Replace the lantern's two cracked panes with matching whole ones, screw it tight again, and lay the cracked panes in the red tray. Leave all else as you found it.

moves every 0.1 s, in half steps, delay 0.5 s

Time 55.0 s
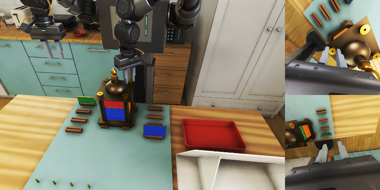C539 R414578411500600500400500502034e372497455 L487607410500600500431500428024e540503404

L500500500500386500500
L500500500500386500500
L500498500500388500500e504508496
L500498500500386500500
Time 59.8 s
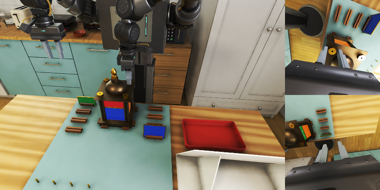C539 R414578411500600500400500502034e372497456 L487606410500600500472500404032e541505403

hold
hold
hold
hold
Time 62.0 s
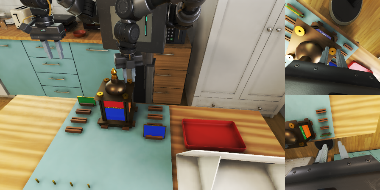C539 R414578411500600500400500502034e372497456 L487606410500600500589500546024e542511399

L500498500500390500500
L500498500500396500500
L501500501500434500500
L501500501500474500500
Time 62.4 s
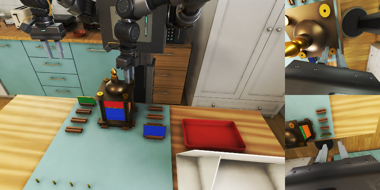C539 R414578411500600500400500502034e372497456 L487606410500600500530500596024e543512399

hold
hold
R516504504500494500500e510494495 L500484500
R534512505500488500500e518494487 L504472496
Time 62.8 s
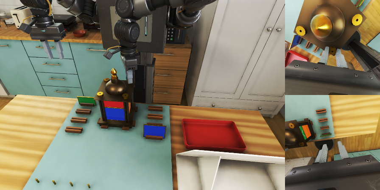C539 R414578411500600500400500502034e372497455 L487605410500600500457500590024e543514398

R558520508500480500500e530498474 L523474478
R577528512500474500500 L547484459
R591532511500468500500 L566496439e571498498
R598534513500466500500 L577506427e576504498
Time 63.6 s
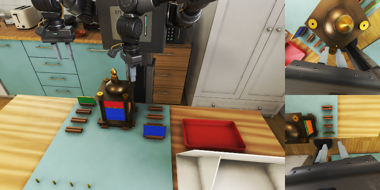C539 R427583413500600500401500486034e380497448 L493601405500600500453500588024e554511398

R559544495500480500500 L540544408
R542544487500490500500 L527552404
R526536486 L518560405
R514526488 L511564409
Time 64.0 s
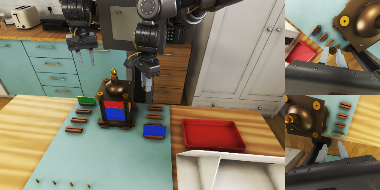C539 R448591415499600500408499461034e396499437 L509604387500600500453500588024e568515397

R505514494 L506572423e463550478
R503508497 L504580440e465552481
L502588466
L498590484
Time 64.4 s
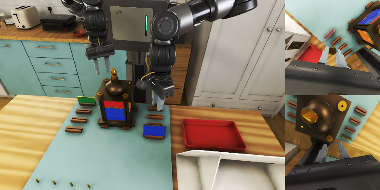C539 R459600414499600500414500450034e406504430 L517613368500600500453499588024e568524394

L498582496
R500500500 L497566500500500500500
L496544502
L497528503500500500514
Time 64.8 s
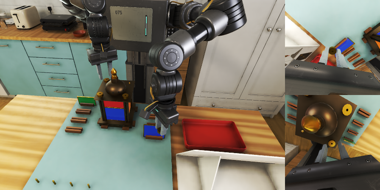C539 R461603413500600500414500450034e407506428 L519629353500600500453500588024e562536390

L499512501500500500510
hold
hold
hold
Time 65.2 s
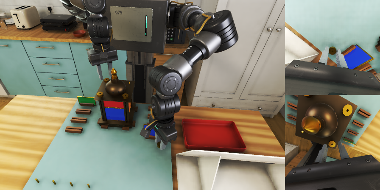C539 R461603413500600500414500450034e407506428 L519646352500600500453500588024e560546388

hold
R501508501
R503516503
R503522503
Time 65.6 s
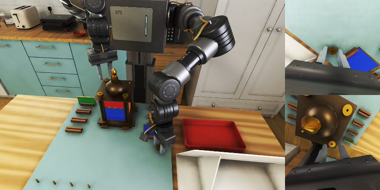C539 R461603413500600500413500450034e407506428 L519647352500600500453500588034e559547388

R501520499
R500512500
hold
hold
R500498500500500500481
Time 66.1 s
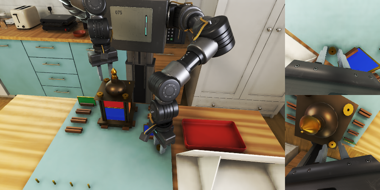C539 R461606413500600500413500450034e408508427 L519647352500600500453500588034e559547388

Re503494503
hold
hold
hold
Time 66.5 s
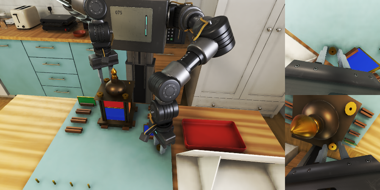C539 R461607413500600500413500450034e408509426 L519647352500600500453500588034e559547388

hold
hold
hold
R500500500500456500500 L500484500
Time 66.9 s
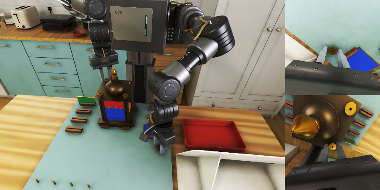C539 R461607413500600500413500450024e408509426 L519647352500600500453500588034e559547388

R500500500500410500500 L500464500
R500500500500388500500e504486507 L500436500e510452507
R500500500500386500500 L500418503e512438511
R500500500500386500500 L502404507e515434514
R499500499500386500500 L505404513500502500500e517434516
R499500499500386500500 L508418521500512500500
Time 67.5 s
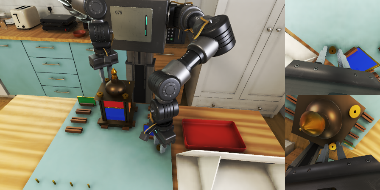C539 R462607413500600500432500426023e408508426 L519644352500600500453500588034e560545388

R499500499500388500500 L508438529500524500500
R499500499500388500500e509486508 L512450536500532500500
R499500499500386500500 L514456543503536500500
R500500497500388500500 L516460548503536500500
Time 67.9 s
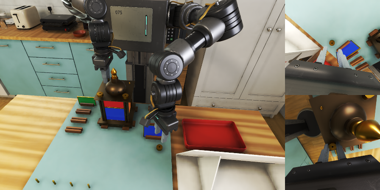C539 R462607413500600500519500402023e410505428 L520623354500600499454500589034e563532391

R500500497500388500500e510488507 L516462550500536500500
R500500497500386500500 L516462553500538500500
R500500497497386500500 L517462552501538499500
R500500497499386499500e510486507 L517462552501538499500e528462526
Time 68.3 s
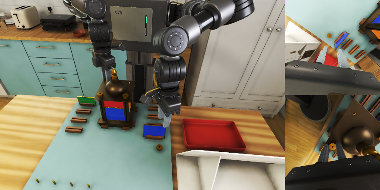C539 R461607413500600500579500438023e411503429 L522614361500600500473500596034e570522395

R500500497500388500500 L516462550501538501500e528462529
R501500496500386500500 L517462552501538501500
R503500497499386499500 L516464550501536499500
R503500497499388499500e510488507 L514468543501530499500
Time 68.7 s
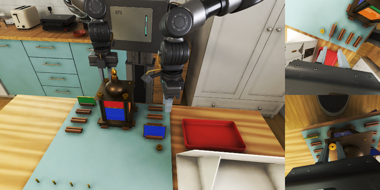C539 R461607413500600500599500515023e413501430 L525605372500600499500501600034e577515400

R503500497499388499500 L511476532501524499500
R503500497500386500500 L508488518
R501500499500386500500e512490508 L503496506501504501500
R503500500500388500500
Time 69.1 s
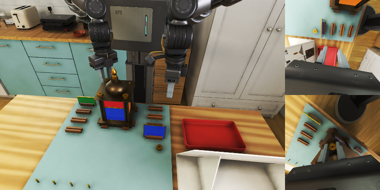C539 R461607413500600500557500582023e415499432 L529597383500600499527501596034e583508406

R503500500500386500500
R503500500500388500500e513490507
R503500500500386500500
R503500500500386500500e514490508
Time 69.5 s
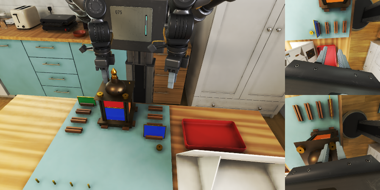C539 R461607413500600500479500598023e417496433 L530594388500600500537500593034e586505408

R501500501500394500514
R501500501500432500509
hold
R500500500500496500500
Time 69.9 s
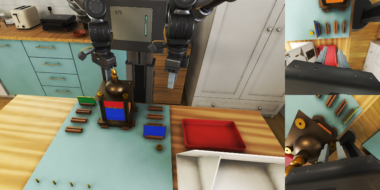C539 R461607413500600500414500552023e420494435 L530594388500600500537500593034e586505408

R499500499500508500500
R499500499500546500500
R500500500500586500500e493504496
R500500500500608500500
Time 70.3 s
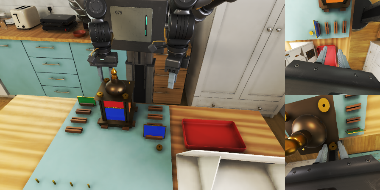C539 R462607413500600500400500503032e421493436 L530594388500600500537500593034e586506408

R500500500500614500500
R500500500500614500500e489508495
R499500501500614500500
R500498500500614500500
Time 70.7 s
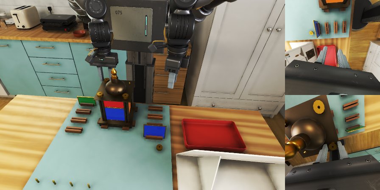C539 R461607413500600500406500534032e420494435 L530594388500600500537500593034e586506408

R500500500500614500500e490508493
R500500500500614500500
R499500501500612500500
R500500500499614499500e490510493
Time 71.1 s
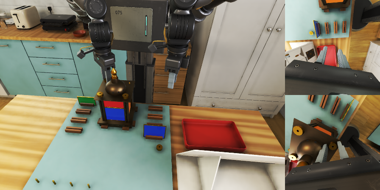C539 R461607413500600500461500592032e418496434 L530594388500600500537500593034e586506408

R500500500500612500500
R500500503500614500500
R500500503500614500500e491510495
R500500500500614500500
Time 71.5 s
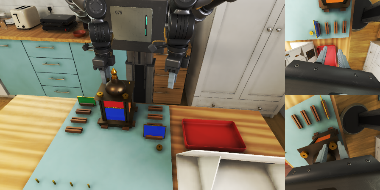C539 R461607413500600500541500591032e415498432 L530594388500600500537500593034e586506408

R500500500500612500500
R500500500500612500500e494510495
R500500500500612500500
R500500500500614500500
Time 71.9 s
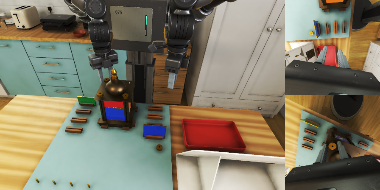C539 R461607413500600500595500532032e413500431 L530594388500600500537500593034e586505408

R500500500500614500500e494510495
R500500500501612501500
R500500500501612501500
R500500500500614500500e494510495
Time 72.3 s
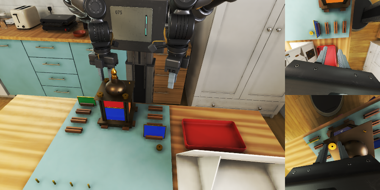C539 R461607413500600500588500452032e411502429 L530594388500600500537500593034e586505408

R500500500500614500500
R499500501500614500500
R499500501500612500500e493510496
R500500500500612500500
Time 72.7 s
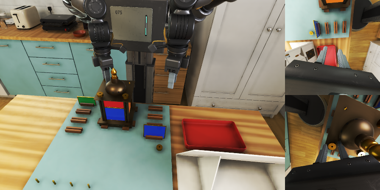C539 R462607413500600500525500403032e410505428 L530594388500600500537500593034e586505408

R501500501500606500500 L500500500
R500500500500568500500
R500500500500528500500
hold
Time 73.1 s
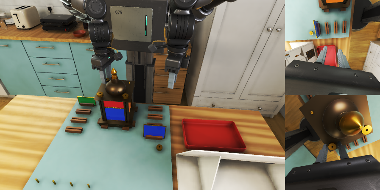C539 R461607413500600500446500416032e408507427 L530594388500600500537500593034e586505408

R499500501500500500482
hold
R500500500
hold
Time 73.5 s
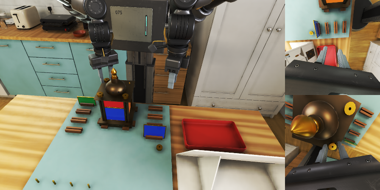C539 R461607413500600500412500453032e408509426 L530594387500600500537500593034e586506408

hold
hold
R500500500500454500490e506490505 L500500500500544500500
R500500500500408500500 L500500500500588500500
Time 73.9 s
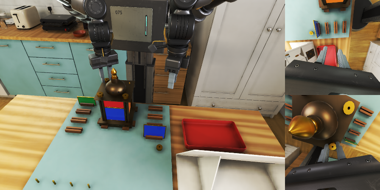C539 R461607413500600500412500453022e407509426 L530594388500600500537500593034e586506408

R500500500500388500500 L500500500500610500500
R500500500500386500500e507486507 L500500500500610500500e496488504
R500500500500386500500 L500500500499610501500
R500500500500386500500 L500500500499610501500
R499500499500388500500e507488507 L501500499500610500500e496490504
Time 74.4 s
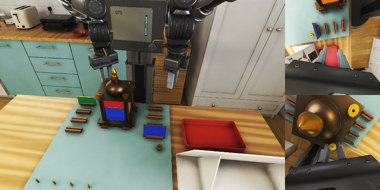C539 R461607413500600500431500428022e408508427 L530594388500600500564500577034e586505408

R499500499500386500500 L499500499500610500500
R499500499500386500500 L499498499500610500500
R499500499500384500500e510488507 L500500500500612500500
R500500497500386500500 L500500500499610501500
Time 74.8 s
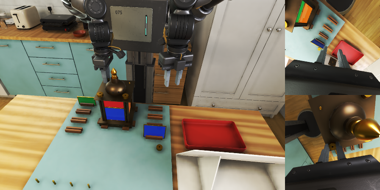C539 R462607413500600500505500400022e409506428 L530594388500600500600500509034e585504409

R500500497500386500500 L500500500499610501500e496488507
R500500497500388500500 L500500497500610500500
R500500497500388500500e512486508 L499500499500610500500e501508496
R500500497500386500500 L500502500500610500500
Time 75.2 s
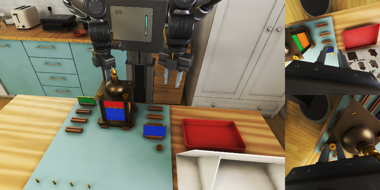C539 R461607413500600500577500436022e411503429 L530594388500600500575500434034e584502410

R501500499500386500500 L503502500500610500500
R501500499500386500500e509488508 L501500499500610500500
R501500499499386499500 L499500499500610500500
R501500499500386500500e512488508 L499498499500610500500
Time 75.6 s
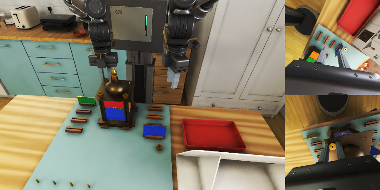C539 R461607413500600500599500513022e413501430 L530594388500600500505500400034e584501410

R501500499500384500500 L500500500500604500500
R501500499500386500500e513488507 L501500499500566500500
R501500499500386500500 L501500499500526500500
R501500499500386500500
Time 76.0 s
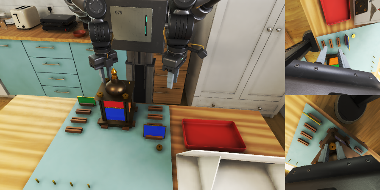C539 R461607413500600500558500581022e415499432 L530594388500600500433500426034e584501410

R501500499500386500500e512488508
R503500500500386500500
R503500500500386500500
R503500500500386500500e512490508
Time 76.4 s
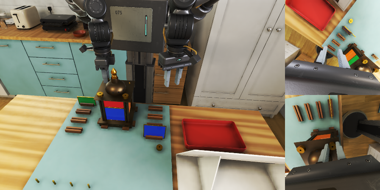C539 R461607413500600500479500598022e417496433 L530594388500600500405500468034e584501411

R501500501500394500515
R501500501500432500510
hold
R499500499
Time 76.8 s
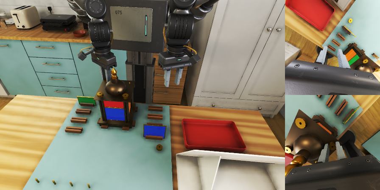C539 R461607413500600500414500551022e419494435 L530594387500600500405500467034e584501411

hold
hold
R500498500500508500500
R500498500500546500500
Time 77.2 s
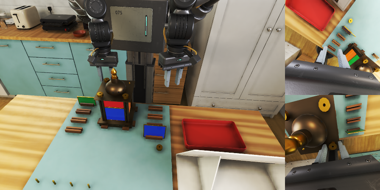C539 R462607413500600500400500502032e421493436 L530594387500600500405500467034e584501411

R500500500500586500500e496504496
R500500500500608500500
R500500500500614500500
R500500500500614500500e488510492
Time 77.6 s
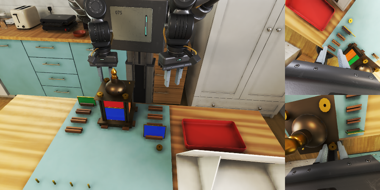C539 R461607413500600500400500505032e421493436 L530594387500600500405500467034e584501411

R499500501500612500500
R501500501500614500500
R500500500500614500500e490510493
R500500500500614500500
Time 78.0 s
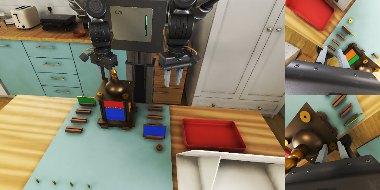C539 R461607413500600500427500569032e419495434 L530594387500600500405500467034e584501411

R499500501500612500500e490508496
R499500501500612500500
R500500500500612500500
R501500501500614500500e493510493
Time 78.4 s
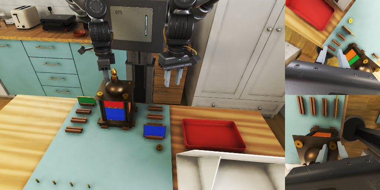C539 R462607413500600500501500600032e416497433 L530594387500600500405500467034e584501411

R500500500500614500500
R500500500500614500500
R500500500499614501500e494508495
R500500500499614501500
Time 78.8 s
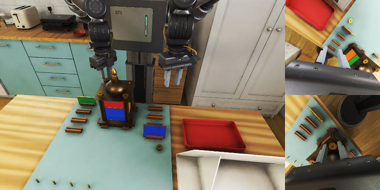C539 R461607413500600500573500568032e414499431 L530594387500600500405500467034e584501411

R500500500500614500500
R501500501500614500500e491510495
R500500500500616500500
R500500500500614500500e496508496 L500500500
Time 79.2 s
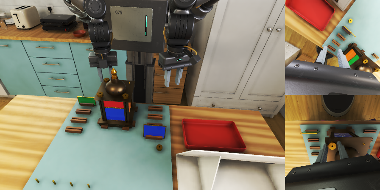C539 R461607413500600500598500482032e412502430 L530594387500600500405500467034e584501411

R500500500500612500500
R499500501500614500500
R499500501500614500500e494510495
R500500500500612500500
